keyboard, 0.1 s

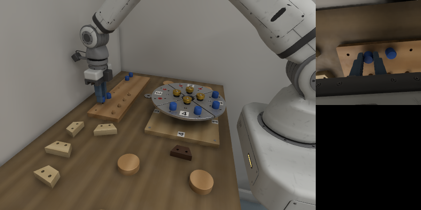R -195 343 618, 0 100 0, 24 0 97, 20. Base. Camera 388, 3 51 86, 100 -6 0

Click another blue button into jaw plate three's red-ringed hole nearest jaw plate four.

> d6 r14 s2 x20
